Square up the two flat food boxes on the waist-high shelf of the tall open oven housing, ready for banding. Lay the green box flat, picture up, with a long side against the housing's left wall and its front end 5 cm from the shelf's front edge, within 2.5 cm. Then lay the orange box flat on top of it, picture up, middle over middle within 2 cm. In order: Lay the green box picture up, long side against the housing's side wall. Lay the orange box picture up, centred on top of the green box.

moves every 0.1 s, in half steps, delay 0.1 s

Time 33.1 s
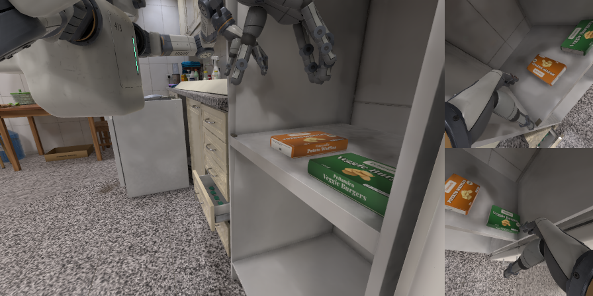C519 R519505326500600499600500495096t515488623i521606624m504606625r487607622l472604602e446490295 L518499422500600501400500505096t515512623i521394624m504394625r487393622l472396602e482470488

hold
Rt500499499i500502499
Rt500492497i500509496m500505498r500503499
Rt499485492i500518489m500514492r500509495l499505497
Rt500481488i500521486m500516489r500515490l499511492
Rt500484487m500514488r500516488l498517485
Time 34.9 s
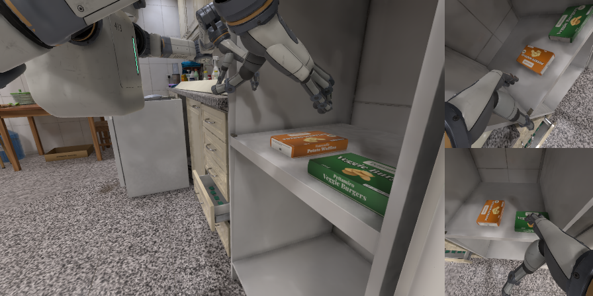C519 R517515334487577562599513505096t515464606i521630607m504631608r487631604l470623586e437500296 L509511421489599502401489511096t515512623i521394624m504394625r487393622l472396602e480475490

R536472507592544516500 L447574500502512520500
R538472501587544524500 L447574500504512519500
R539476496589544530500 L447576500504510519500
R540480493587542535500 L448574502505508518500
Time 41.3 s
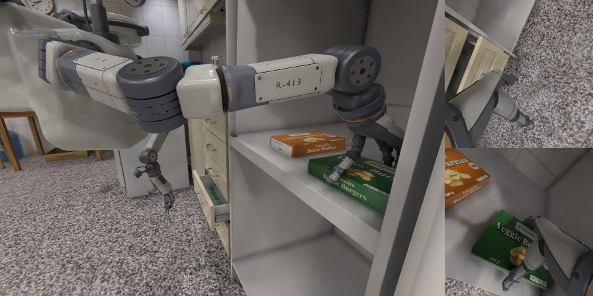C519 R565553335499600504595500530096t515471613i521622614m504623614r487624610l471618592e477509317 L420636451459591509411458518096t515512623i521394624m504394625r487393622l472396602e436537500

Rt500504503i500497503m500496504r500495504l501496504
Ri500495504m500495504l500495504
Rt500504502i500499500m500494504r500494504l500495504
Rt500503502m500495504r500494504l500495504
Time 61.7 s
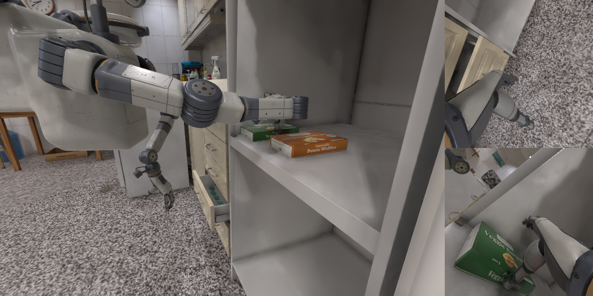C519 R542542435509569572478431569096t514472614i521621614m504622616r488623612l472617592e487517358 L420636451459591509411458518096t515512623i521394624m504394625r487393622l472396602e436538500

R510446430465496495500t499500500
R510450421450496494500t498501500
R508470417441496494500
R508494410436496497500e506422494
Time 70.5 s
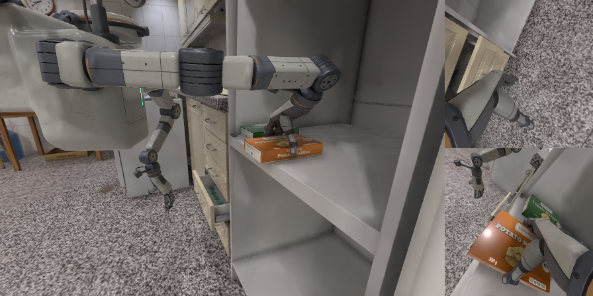C519 R539553387495600499470499595096t517479618i521615618m504613621r487613618l472608599e490501346 L420636451459591509411458518096t515512623i521394624m504394625r487393622l472396602e436538500

Rt496508503r501496502
R501494502
R500478500
R499456505t497508502i500490504r500494502
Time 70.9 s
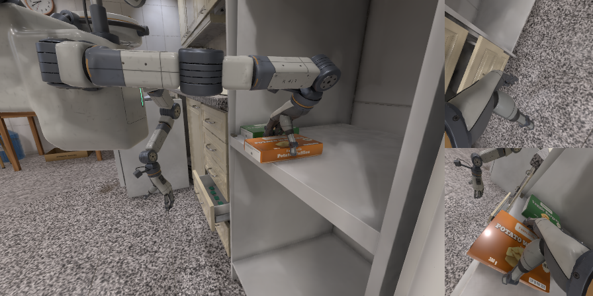C519 R539552387495600499470499595096t516479618i521614618m504613621r488613618l472608600e490501346 L420636451459591509411458518096t515512623i521394624m504394625r487393622l472396602e436538500

R496434516
R492428542e501460511 Le502500499
R484444573t496506502r501493502l500499501e503466526
R480466599e500480541
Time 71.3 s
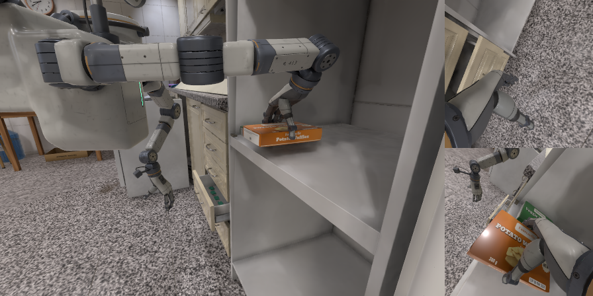C519 R538541391495600499470500595096t516480618i521615618m504613621r487613619l472607600e490495347 L420636451459591509411458518096t515512623i521394624m504394625r487393622l472396602e437538500

R477484610
R477492605
R482496589
R485498571
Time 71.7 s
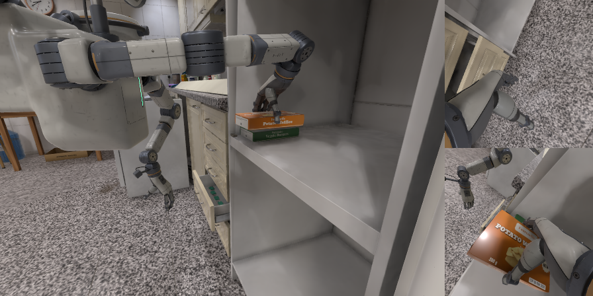C519 R534536411495600498470500595096t515479618i521614619m504613621r488612619l472607601e490493358 L420636451459591509411458518096t515512623i521394624m504394625r487393622l472396602e437538500

R491498549
R496498530
R498498513
Rt497507502m500494501l500498501
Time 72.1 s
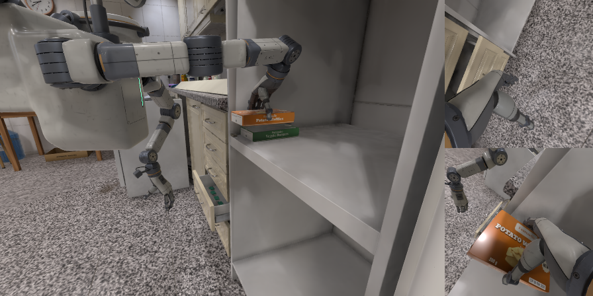C519 R531536425495600498470500596096t515479618i521614619m504613621r488612619l472607601e489492367 L420636451459591509411458518096t515512623i521394624m504394625r487393622l472396602e437538500

hold
hold
R500498500
hold
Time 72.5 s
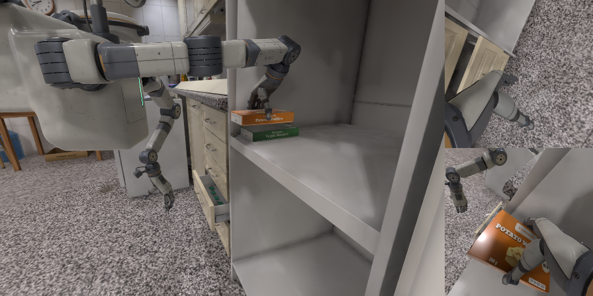C519 R531536425495600499470500596096t516479618i521614619m504613621r488612619l472606601e489493367 L420636451459591509411458518096t515512623i521394624m504394625r487393622l472396602e437538500

R504498502
R509498504501500495500
R516500507505500488500
R524504509506500483500i500489504m500494502r500492503
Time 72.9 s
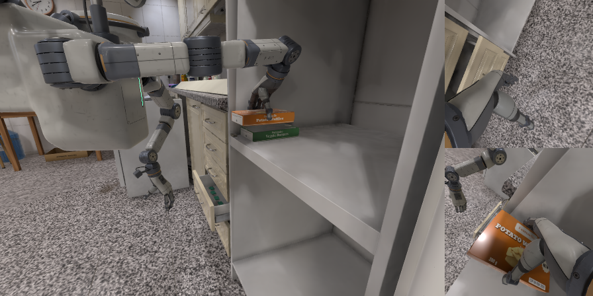C519 R532536426497600499470500595096t516479618i521614619m504613621r488612619l472606601e489492368 L420636451459591509411458518096t515512623i521394624m504394625r487393622l472396602e437538500

R529510514505500481500
R532514516506500478500
R531518514506498478500
R525520511506498483500r501491503
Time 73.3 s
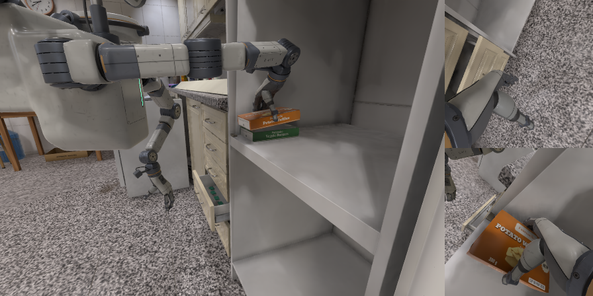C519 R538538429511599504470500595096t516478618i521614619m504612622r487612619l472606601e489494368 L420636451459591509411458518096t515512623i521394624m504394625r487393622l472396602e437538500

R518520508504500486500
R512520505502500492500i501490504l500501499
R506514503501500495500
hold
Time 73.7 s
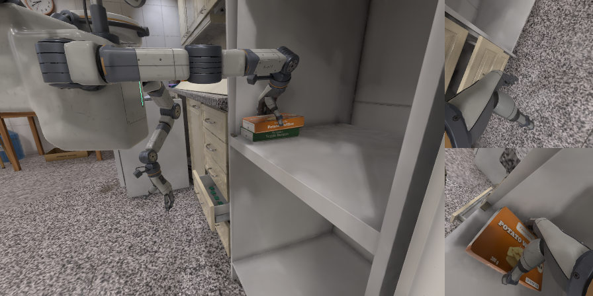C519 R543543430520598507469500595096t517478618i520614619m505612622r488611620l472605601e489496369 L420636451459591509411458518096t515512623i521394624m504394625r487393622l472396602e437538500

hold
hold
R502504499t496506503i502491504m499496501r500493502
Rt497502501i501497502m500498500r500497501
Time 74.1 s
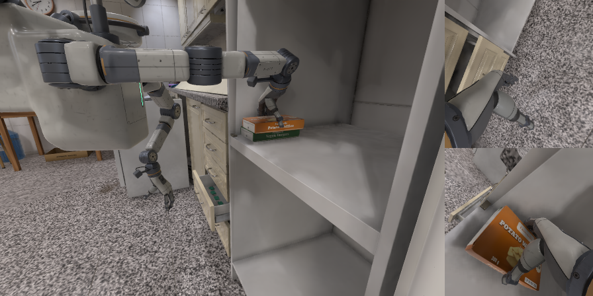C519 R543543431521598508469499595096t516478618i520614619m505612622r488611620l472606600e489497369 L420636451459591509411458518096t515512623i521394624m504394625r487393622l472396602e437538500

Rt500500499i500501500m500501500r500501499l500501499
Rt505498498i500502498m500503498r500503498l500503498
Rt504496498i500503497m500504497r500504497l500505497
Rt498497498
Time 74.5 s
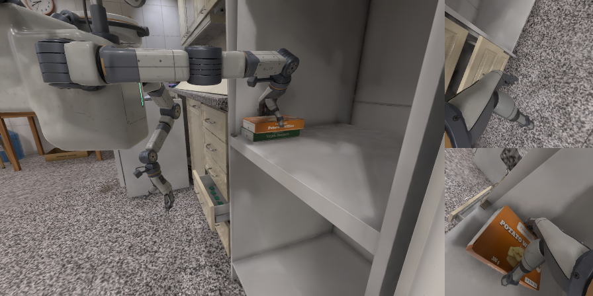C519 R543543431521598507469499595096t517476617i520617618m505614622r488613619l472607600e489497368 L420636451459591509411458518096t515512623i521394624m504394625r487393622l472396602e437538500

Rt496499499
Rt495500499
Rt499500500
R500496500505500501500t501500500
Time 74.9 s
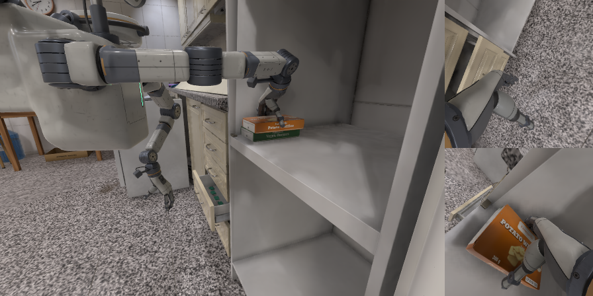C519 R543544431521597507469500595096t516473615i520620615m505617619r488616616l472611597e489497368 L420636451459591509411458518096t515512623i521394624m504394625r487393622l472396602e437538500

R500492500512500505500
R501486497520500507500t501501500i500498501m500501499r500501500l500501499
R503482494528500509500t500501500m500503498r500505496l500505496
R504480491535500510500i501499501e504514470
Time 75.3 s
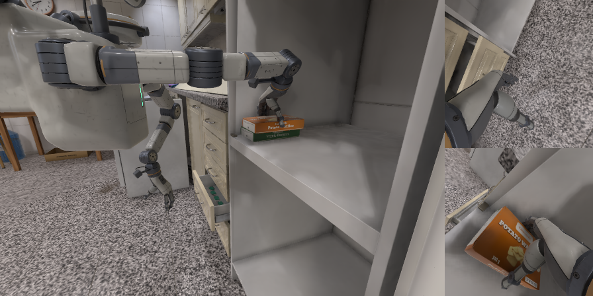C519 R543542431518597515469491595096t516473614i520619615m505617619r488617616l472612597e490498366 L420636451459591509411458518096t515512623i521394624m504394625r487393622l472396602e437538500

R503482489539500512500t499500500m499502499e501518469
R503484489541500511500i501501500r500501500l500501499e501522474
R503488494540500509500m499500500e496528481
R500484500539502508500e498534485
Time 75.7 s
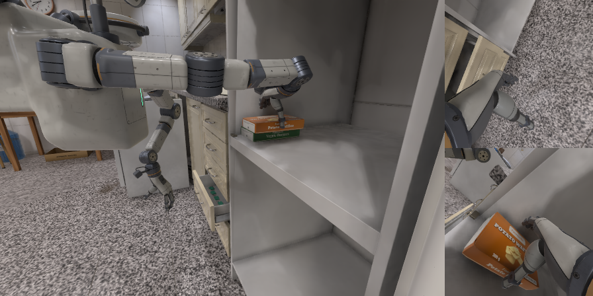C519 R543538430511590542471462588096t516474615i521619616m504620617r488621613l472616593e490502360 L420636451459591509411458518096t515512623i521394624m504394625r487393622l472396602e437538500

R497484506537502509500r500499500
R497486511533502509500t499501501
R496488516527502507500
R492492518518500503500
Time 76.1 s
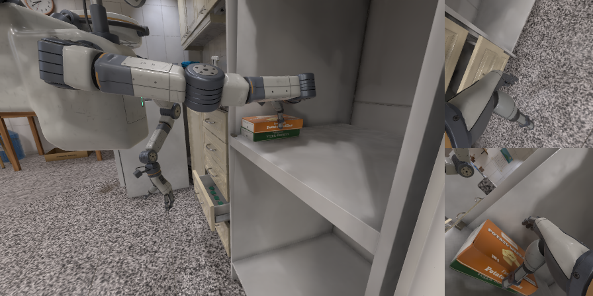C519 R543535431507577563475440576096t516473614i521619616m504620617r488620613l472616594e489509358 L420636451459591509411458518096t515512623i521394624m504394625r487393622l472396602e437538500

R494496517510500501500
R495498515
hold
Rt503502501
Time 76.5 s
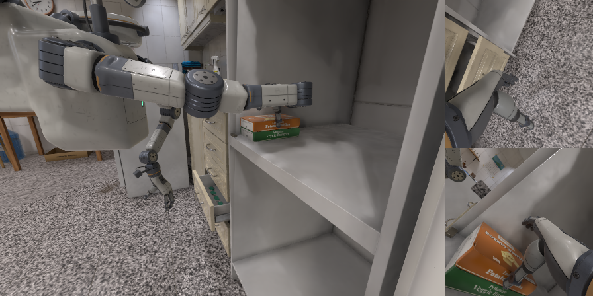C519 R542533434506570572478431569096t513473615i521619616m504620617r488620613l472616594e488512359 L420636451459591509411458518096t515512623i521394624m504394625r487393622l472396602e437538500

hold
R497498506t502498499i500505496m500505496r500505496l499504496
R500496496t502491491i500511491m500510491r500508494l498508491
R504492479500500500500t502490490r500508493
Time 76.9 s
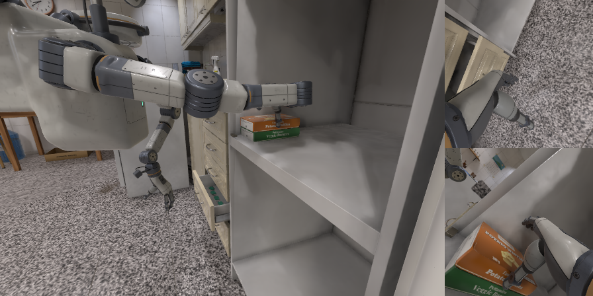C519 R542533434506570571478431569096t513473614i521620615m504621616r488621612l472616593e488512359 L420636451459591509411458518096t515512623i521394624m504394625r487393622l472396602e437538500

R506482455493502500500t502494493r500506495
R503468441486504496500t500499498l498505494
R496456429481506495500l499503496e497474410
R491450420475510493500t499500501l499503496
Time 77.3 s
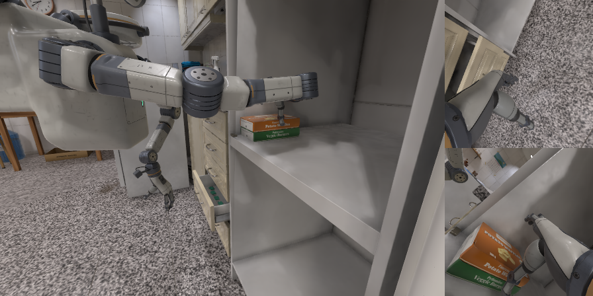C519 R543529426507573568478435573096t516463605i521630607m504630608r487630605l470622587e489510351 L420636451459591509411458518096t515512623i521394624m504394625r487393622l472396602e437538500

R485452417474512494500
R480458417474514494500
R480464424476512495500
R481470435480510498500
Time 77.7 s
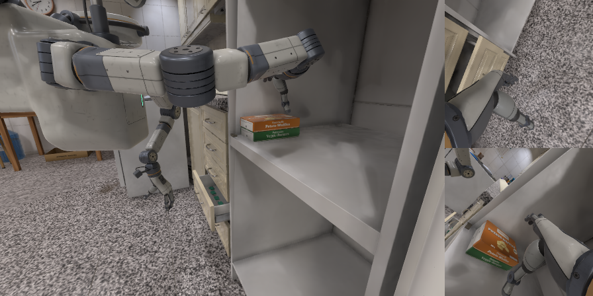C519 R542520410515583554481449584096t515464606i521630607m504630608r487631605l470623586e485502330 L420636451459591509411458518096t515512623i521394624m504394625r487393622l472396602e437538500

R487480452486508499500e483468462
R491488468490506499500
R496494484
hold
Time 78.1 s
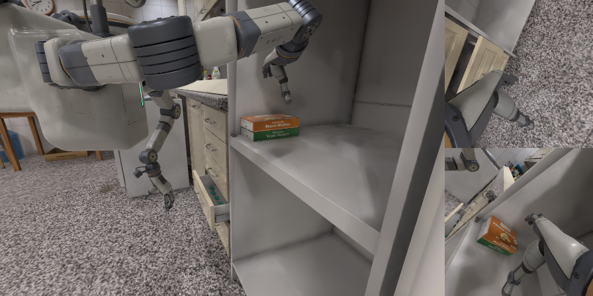C519 R538514396522589541487461591096t515463606i521630607m504630608r487631605l470623585e480496320 L420636451459591509411458518096t515512623i521394624m504394625r487393622l472396602e437538500

hold
R500500500
hold
hold
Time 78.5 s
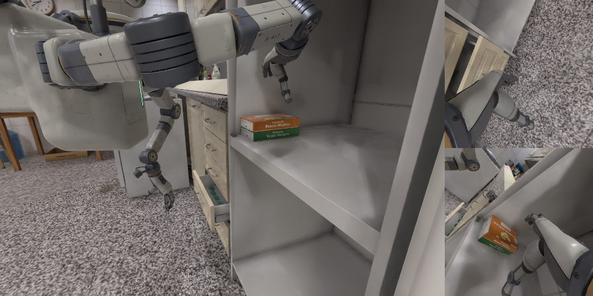C519 R538514395522589540487462592096t515463606i521630607m504630608r487631605l470623585e480496320 L420636451459591509411458518096t515512623i521394624m504394625r487393622l472396602e437538500

hold
hold
hold
hold
